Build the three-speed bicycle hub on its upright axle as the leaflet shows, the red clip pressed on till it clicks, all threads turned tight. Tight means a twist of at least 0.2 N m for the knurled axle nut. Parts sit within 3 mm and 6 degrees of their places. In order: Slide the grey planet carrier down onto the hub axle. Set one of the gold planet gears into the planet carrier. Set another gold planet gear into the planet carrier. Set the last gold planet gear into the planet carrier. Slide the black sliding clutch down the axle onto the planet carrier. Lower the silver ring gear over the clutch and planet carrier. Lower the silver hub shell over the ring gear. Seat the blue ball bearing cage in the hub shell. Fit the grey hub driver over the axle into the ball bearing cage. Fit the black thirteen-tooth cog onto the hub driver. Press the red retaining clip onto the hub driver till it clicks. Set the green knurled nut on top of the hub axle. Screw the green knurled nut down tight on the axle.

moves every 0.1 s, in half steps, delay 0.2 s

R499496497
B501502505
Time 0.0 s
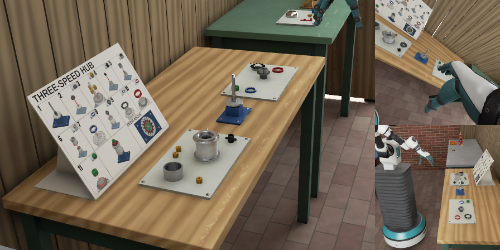C527 R599605606500600500414500551096t515488623i521606624m504606625r487607622l472604602e691516585

B503507518
R498498495 B506514535
B508520550
B510524561
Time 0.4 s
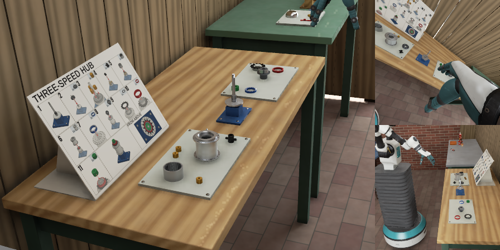C527 R594605603500600500412500548096t515488623i521606624m504606625r487607622l472604602e687516585

B510527568
B510527567
B510525563
B508521553
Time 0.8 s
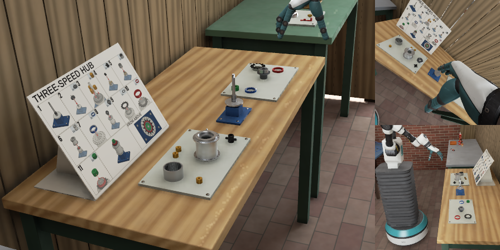C527 R566605580500600500405500531096t515488623i521606624m504606625r487607622l472604602e664515580

B506515539
B503508522
hold
hold
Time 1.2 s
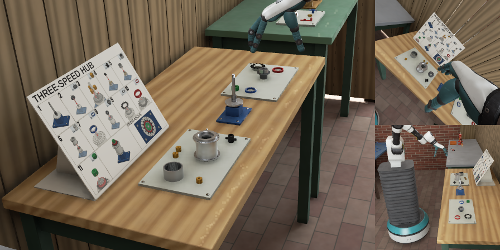C527 R549605560500600500402500517096t515488623i521606624m504606625r487607622l472604602e644516574

hold
hold
hold
hold
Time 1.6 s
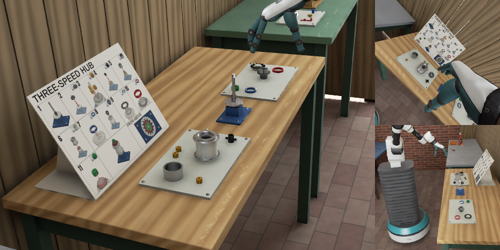C527 R549605561500600499401500517096t515488623i521606624m504606625r487607622l472604602e642517574

Ri499500500m500493500r500499500
Ri497500500m500467494r500480501l501492504
Ri495500500m501445473r501448487l503463506
Ri495500500m502450457r502438457l507439486
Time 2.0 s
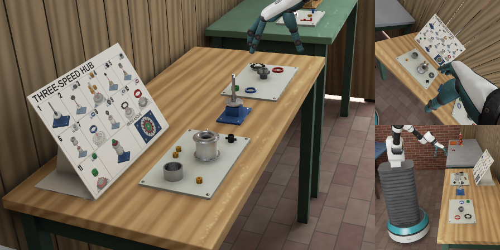C527 R549605560500600500401500517096t515488623i520606624m504601625r487605622l472604602e642516573

Rm502474462r502460447l506448460
Rm501493479l504475456
Rm500498493r501499488l500497475
Rm500499495r500500498l501500492
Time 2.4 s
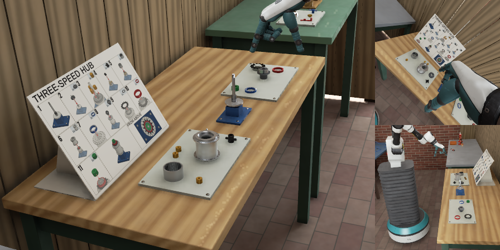C527 R549605560500600500401500517072t515488623i515605624m506544582r489540575l479539578e642516573

Rm500500496r500500498l501500498
Rr500501497l500500498
Rr500500498l500500498
Rr500500498l500500498
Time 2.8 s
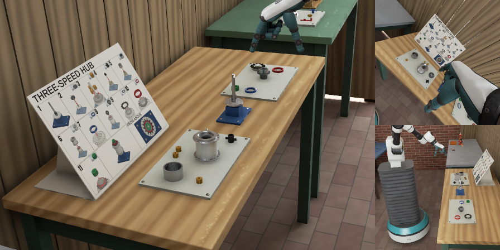C527 R549605560500600500401500517072t515488623i515605624m506544575r490540568l479539562e642516573

Rr500500499l500500498
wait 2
R501496498
R497494501499500502500
R494490504496502505500
R493488508495502507500
R489486513495504507500
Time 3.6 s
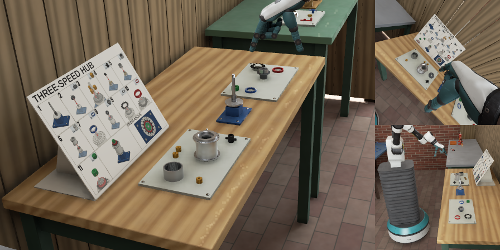C527 R548605560499600499401499517072t515488623i515605624m506544574r490540566l478539560e642516574

R488484517495504509500
R485482518492504510500
R485482522491506512500
R483480528491506514500
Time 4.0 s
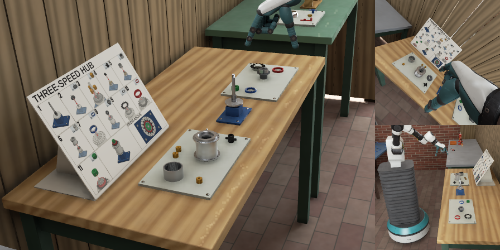C527 R546602564494600495402495520072t515488623i515605624m506544574r490540566l478539560e644520579

R482480532490508516500
R482482538488510515500
R483484541486510514500
R482486544486512516500
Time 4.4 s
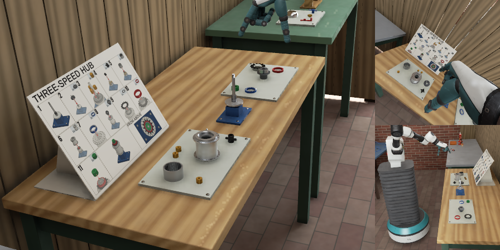C527 R542599570484598489404487525072t515488623i515605624m506544574r490540566l478539560e649529589

R483490547486512516500
R483496551486514516500
R485500552484516515500
R487506553484516515500
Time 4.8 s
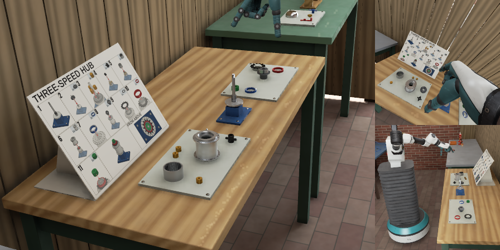C527 R538597580472594481408480535072t515488623i515605624m506544574r490540566l478539560e653544599

R487512553482516515500
R488520551483516513500
R489526549481518510500
R488532545482518508500
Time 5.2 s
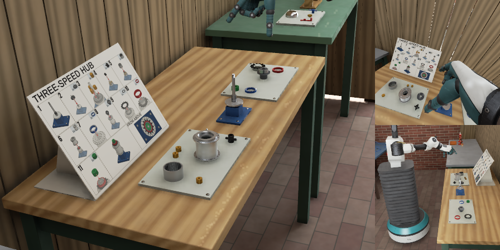C527 R535599591460587473415476547072t515488623i515605624m506544574r490540566l478539560e656565607

R489538541480518508500
R489542536480516508500
R489546530481516506500e488604491
R489550526482516504500
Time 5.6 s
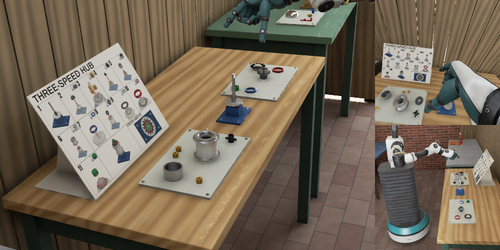C527 R533606600451581467423478560072t515488623i515605624m506544574r490540566l478539560e656586609

R489552517482514502500
R489552513482512502500
R489552507483512500500
R489548502483510500500
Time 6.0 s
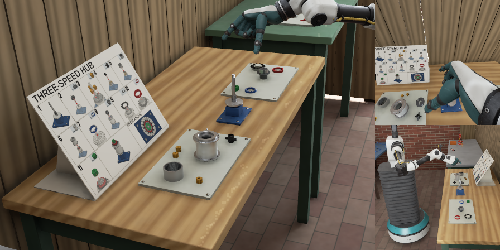C527 R531617605445574462431485570072t515488623i515605624m506544574r490540566l478539560e653606607

R490544498485508499500
R491540497487508500500
R494536494490508498500
R494530494490506498500
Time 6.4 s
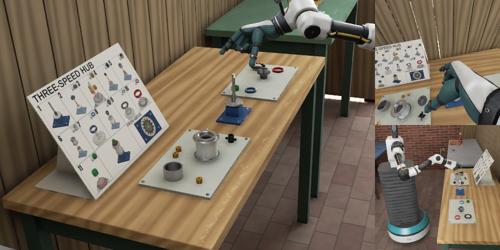C527 R528627606442570457435493576072t515488623i515605624m506544574r490540566l478539560e650621601

R495524492492504499500
R496518494
R498510495496502499500
R499504496
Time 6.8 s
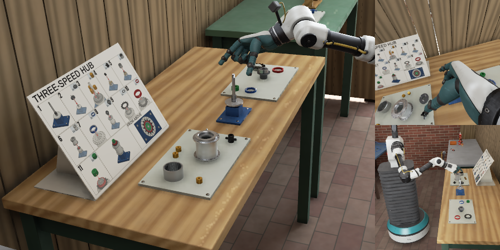C527 R527634605441567455438499579072t515488623i515605624m506544574r490540566l478539560e647629597

hold
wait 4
R501492496
hold
R501492496
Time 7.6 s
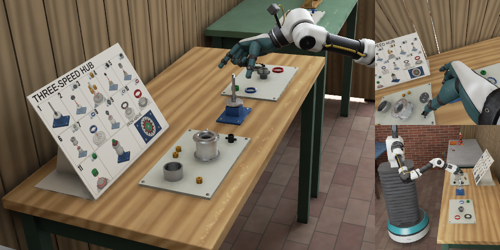C527 R526635605441567454439500579072t515488623i515605624m506544574r490540566l478539560e646631595

hold
hold
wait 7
R492518487503504497500t500502501i500496501
R481544476506510494500t500512502i500483499
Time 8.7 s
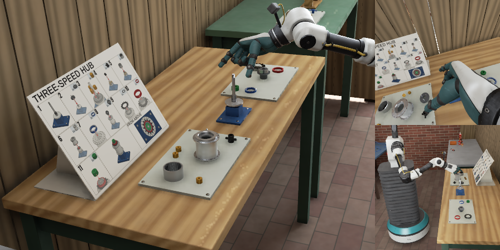C527 R526634605441567454439500579072t515488623i515605624m506544574r490540566l478539560e646630596

R468566465509516488500t500512501i500483497
R461576460512520485500t500513501i500486491
R459586455511524481500
R459592453513526477500i500496493
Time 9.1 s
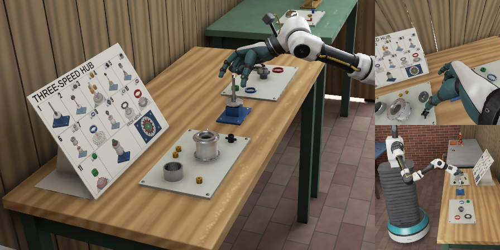C527 R523642602442571460444500583056t515496624i515589623m506544574r490540566l478539560e638643584

R459590453513526477500t500500497
R459592453513526477500t500504493
R465578462509522480500t500505492
R473554475507514488500t500504492
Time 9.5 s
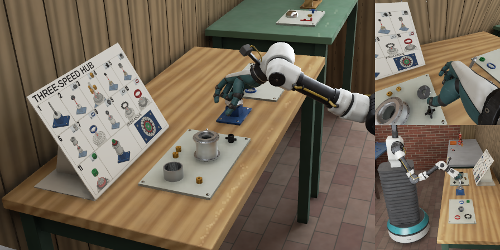C527 R515661594447581475459501591044t515504625i515582614m506544574r490540566l478539560e620656557

R485528488504508495500t500504496i500498500
Rt500510500i501491498m500500498r500500498l501501498
R501498498t500501498i500501500m500499500r500500501l501500500
Rt500497498r500500501
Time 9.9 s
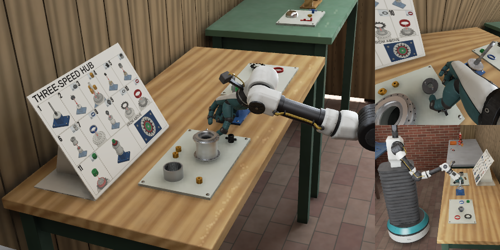C527 R509674589454587485469500595037t516510616i515581613m506544574r490540566l478539560e611656543

Rt499496496m500500501r500500501l500500501
R497500497
R488510493t500500499
R480518491
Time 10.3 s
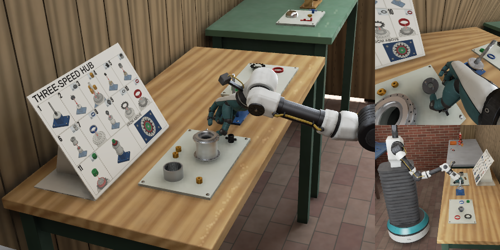C527 R509675589454587485469500595036t515511614i515582613m506543574r490540566l479539560e611656543

R479520488
R484518490
R491516495500500500500
R499512497
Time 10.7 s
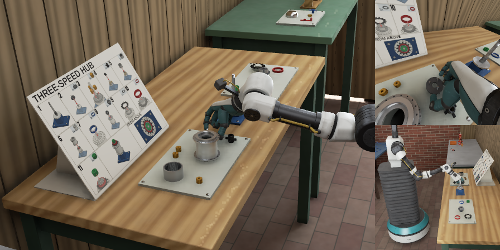C527 R505678587454587485469500595036t515512613i515582613m506544574r490540566l479539560e608655542

hold
Rt499500500
hold
hold
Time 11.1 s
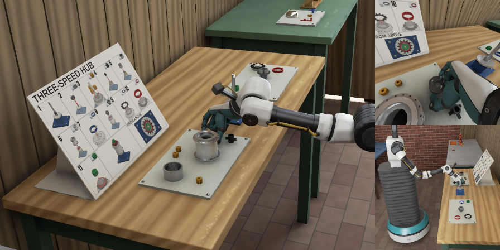C527 R504680587453587485469500595036t516512612i515582613m506544574r490540566l479539560e608655541

R503500499
R503498499t498500500
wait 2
R503498497t500505495i501495495
hold
Rt501504496i501496496
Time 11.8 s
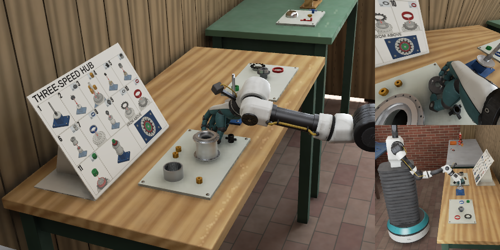C527 R504680587454587485469500595036t515512612i515582613m506544574r490540566l479539560e608655541

Rt501504498i499502502
Rt501505499
Rt500501500i500499499
Rt500502500i501494497m500500498r500500498l500500498
Rt500503499i501492496m500500497r500500497
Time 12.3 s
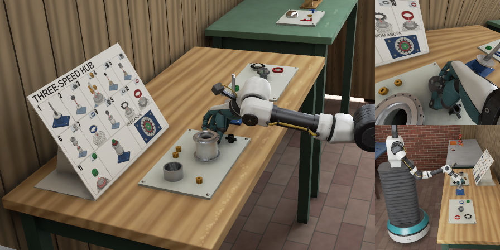C527 R504681587454587485469500595029t516518607i515580611m506544574r490540566l479539560e608655541

Ri501495498m500500497r500500497l501500497
Rt500505499i501495498m500500497r500500497
Rm500500497r500500497l501501497
Rm500500497r500500497
Rm500500497r500500497l500500498
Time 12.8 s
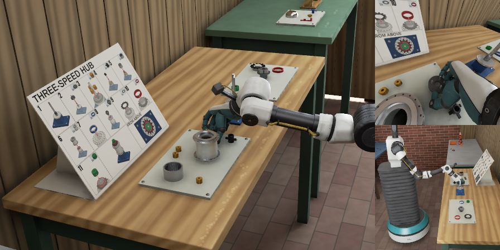C527 R504681587454587485469500595028t516517607i516578608m506544570r490540562l479539557e608655541

R501494498t500506499i501494498m500500497r500501497l500500498
R501484498t500507499i501493498m500500497l500500498
R502470501m501500497r500501498l500501498
R510450508t500508498i501492498l500501498
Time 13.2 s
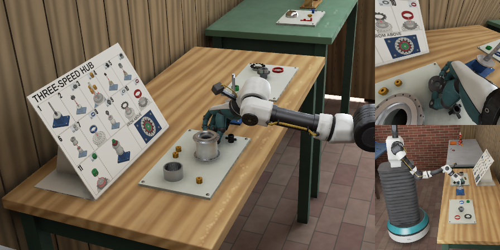C527 R504680587454588485469500595028t516517607i516578608m506544566r490541559l479540554e608655541

R520434520t501508498m500501498r500501498
R532422535
R541416547
R547416553r499501499l500501499
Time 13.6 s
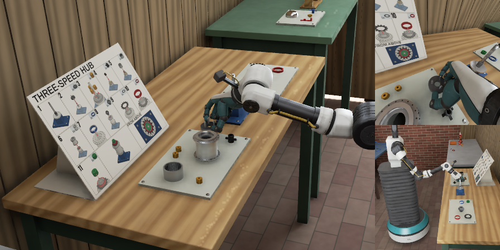C527 R506671590454587485469500595028t516518607i516578608m507544563r490542556l478541551e608654543

R550416556
R548420562
R546424568
R540436576
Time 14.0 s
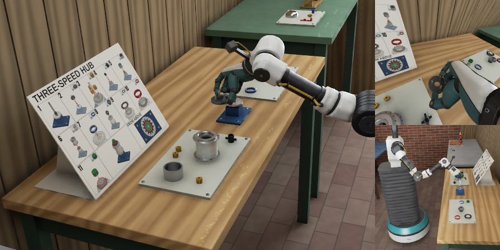C527 R516654601454587485469500595029t516518607i516578608m506545563r490543555l478542551e611652556

R537448586
R531466586
R525482577
R518500551
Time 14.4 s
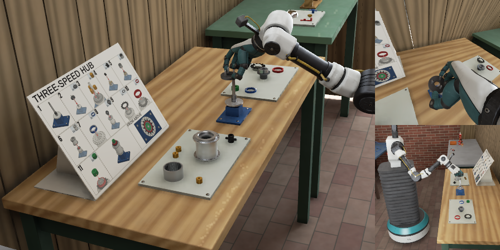C527 R524643617454587485469500595029t516518607i516578608m506545563r490543555l478542550e618645574

R509514522500500500500
R503512503
hold
R501496496
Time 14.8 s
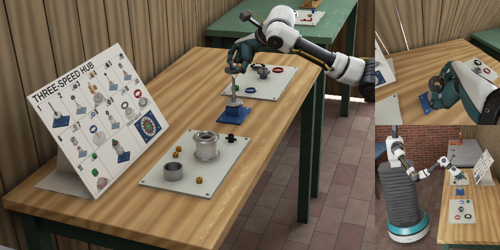C527 R526645627454587484469501595029t516518607i516578608m506545563r490543555l478542550e623640583

hold
hold
R503518497
R503542497498500499500
R503562497
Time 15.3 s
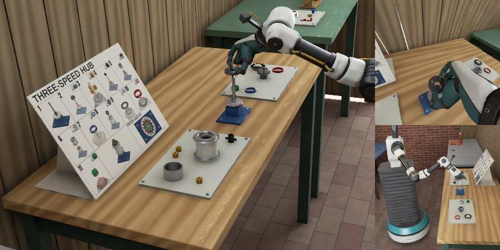C527 R526645627454587485469500595029t516518607i516578608m506545563r490543555l478542550e624640583

R501562498
R503558499
R503548499
R501534496
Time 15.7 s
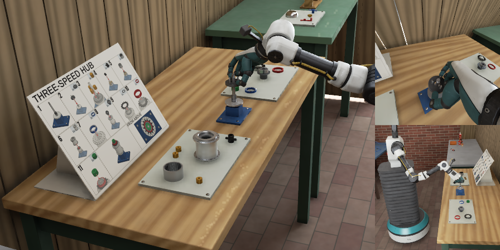C527 R527656627454587484469502595029t516518607i516578608m506545563r490543555l478542550e626643580

R501520496
R501512498
R503512499
R503518497
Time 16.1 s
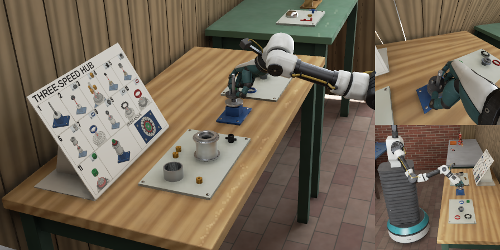C527 R526665627454587484469501595029t516518607i516578608m506545563r490543555l478542550e627646578

R503520497
R501512496
R501502498
hold
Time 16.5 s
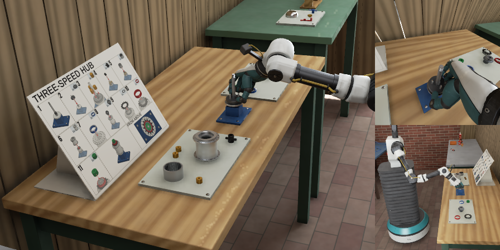C527 R527669627454587484469502595029t516518607i516578608m506545563r490543555l478542550e628647577

hold
Rt499508499i501493500r500501500
Rt501503506i500501509m500500501r500500501
Rt500492515i498517516m500499505r500499502l500499501
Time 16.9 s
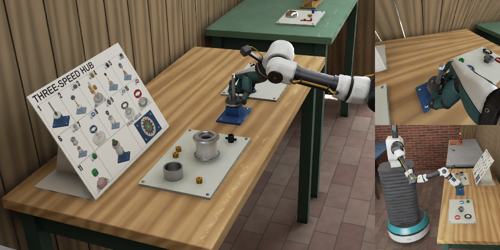C527 R527670627454587484469501595029t516518607i516578608m506545563r490543555l478542550e628647576

Rt496479516i498527513m500500507r500498506
Rt494474509i500521505m500501507r500500506l501497505
Rt499479501i501507501m500500506r500499504l501498508
Ri501502500m500499504r500500502
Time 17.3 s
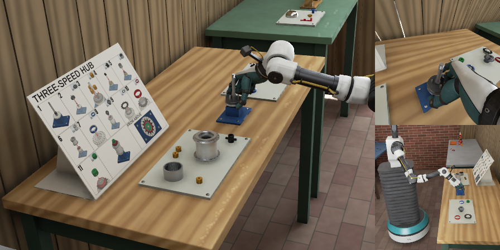C527 R527670627454588484469502595054t514503624i514601624m506544569r490541559l478541552e628647576

Rr500500502
Rr500500502
R506482500t501511501i500489501r500499503
R516460504499498502500t501516501i500488501
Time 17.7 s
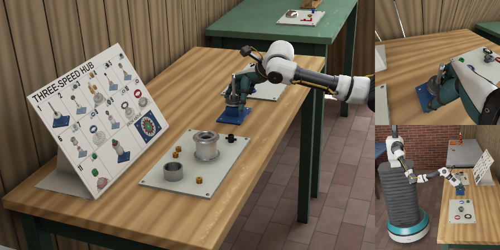C527 R527670627454587484469501595071t514488623i515604624m506544574r490541563l478539559e628647576

R518430502499492504500t500514500i500487500
R512406496498486506500t500512500i500489500
R493394478497480508500t500514500i500488500
R475406453497476508500t500514500i500488500
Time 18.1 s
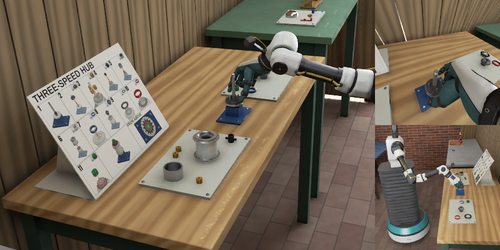C527 R529661627453587482466501594047t515504624i515590625m506544574r490540566l478539559e631645581

R456434429497474508500t500511500i500488500
R442468413495474509500t500509500i500488500
R435500408495474509500t500508500i500495500
R432522412495472509500t500502500i500495500
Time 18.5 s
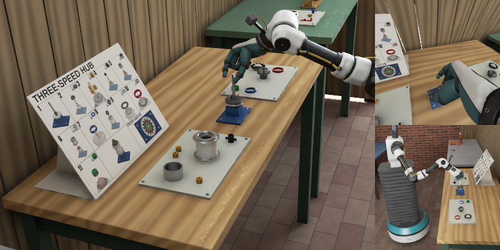C527 R523645617452584472451501587024t515519624i515574626m506544574r490540566l478539559e628640585

R433534416495472509500t500503500
R433546420495470509500t500501500
R434554425493470508500t500507499i500493499m500500499r500500499l501500499
R432558429493470508500t500502499i500497499m500500501r500500501l501500500
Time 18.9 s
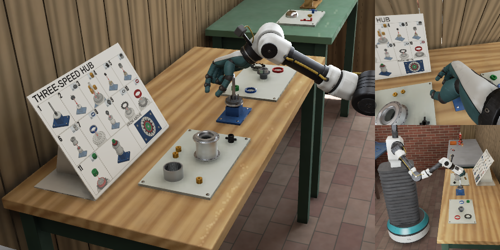C527 R508650599455580460435501576016t515525624i515568626m506544574r490540566l478539559e616645573

R431562432494470506500t500506499i500493499m500500499r500500499l500500499
R434564436494470506500t500498501i500503501m500500501r500500501l500500501
R443558445496474505500t500498501
R462548458497482503500
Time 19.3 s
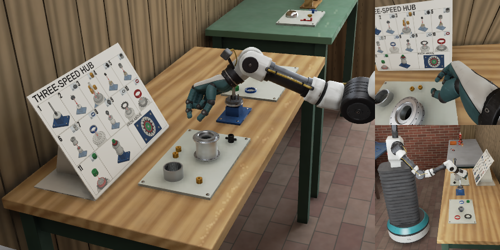C527 R494663585461575447420501560008t515530623i515562625m506543573r490540565l479539559e606645562

R480532474499490504500
R494514487
R501500498500500500500
hold
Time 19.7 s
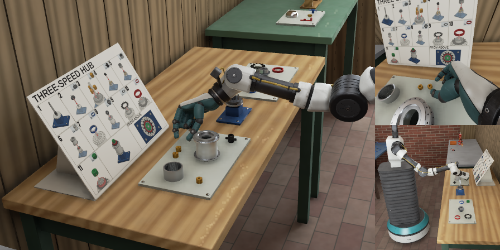C527 R487672577466573441413500550013t515527624i516566626m506543574r490540566l479539560e597641558

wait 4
R503496499
hold
hold
hold
R494508487
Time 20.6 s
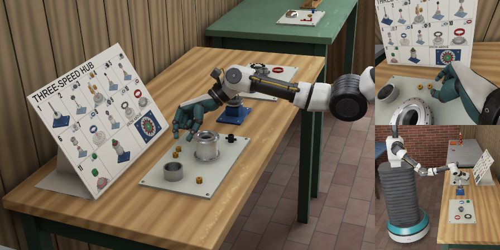C527 R487672577466573441413500550013t515527624i516566626m506543574r490540566l479539560e597641558

R487518476
R486522469
R487516472
R493508483
